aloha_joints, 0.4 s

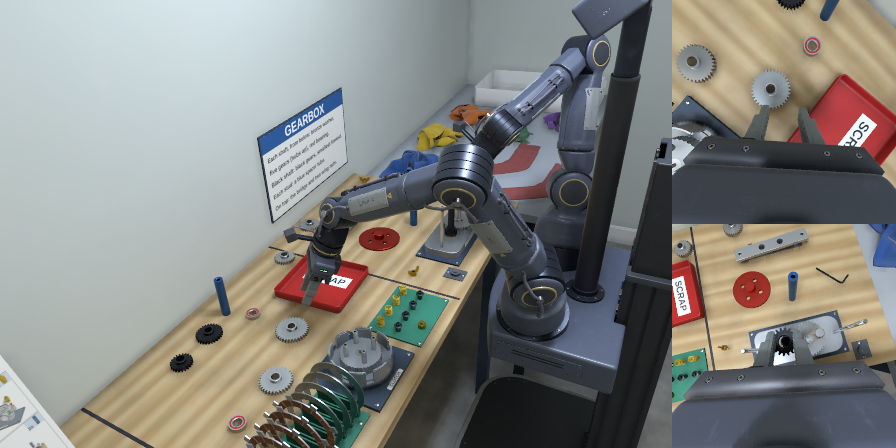R joints -15 5 42 125 -51 64 -91, 335 -66 178, 55 -9 -83, -16 -99 0, 24. L joints 26 21 19 99 -54 46 -123, 518 387 87, 34 25 -91, 59 -81 0, 41. Torso joints 455. Base. Camera -97 1165 860, 47 -71 -52, -86 -51 -9
[0.457, 0.359, 0.333, 1.723, -0.938, 0.796, -2.155, 0.37, -0.264, 0.080, 0.729, 2.185, -0.899, 1.113, -1.584, 0.22, 0.455, 0.000, 0.000, 0.000]

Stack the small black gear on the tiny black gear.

[0.513, 0.473, 0.287, 1.591, -0.930, 0.772, -2.196, 0.37, -0.264, 0.079, 0.730, 2.185, -0.898, 1.115, -1.584, 0.00, 0.455, 0.000, 0.000, 0.000]
